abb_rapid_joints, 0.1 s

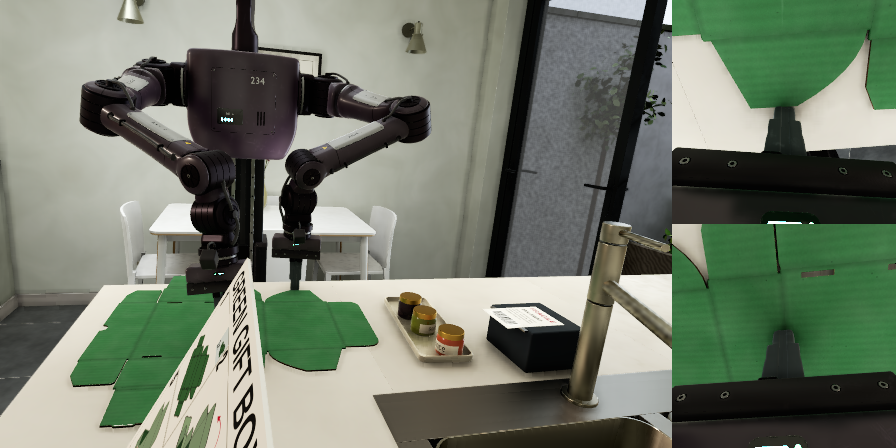R joints 76 10 -102 61 -62 -8 141, 572 -24 17, 14 9 -99, 0 -100 -9, 0. L joints 80 36 -114 112 -65 -19 155, 352 127 12, 0 0 -100, -16 -99 0, 0. Torso joints 886. Base. Camera 1302 9 388, -95 21 -22, 20 98 7
T_ROB_R: MoveAbsJ [76.5,10.1,-102.3,61.1,-61.6,-8.0,141.1], vmax, fine, tool0;
T_ROB_R: g_MoveTo 0.0;
T_ROB_L: MoveAbsJ [80.1,36.1,-114.2,112.3,-64.6,-18.5,154.5], vmax, fine, tool0;
T_ROB_L: g_MoveTo 0.0;
Set_torso [886.1];
Set_base [0.0,0.0,0.0];

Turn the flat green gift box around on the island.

T_ROB_R: MoveAbsJ [76.3,10.0,-102.5,60.7,-61.4,-7.9,140.8], vmax, fine, tool0;
T_ROB_R: g_MoveTo 0.2;
T_ROB_L: MoveAbsJ [81.9,39.3,-115.2,109.3,-63.0,-15.7,150.9], vmax, fine, tool0;
Set_base [0.0,0.1,0.0];
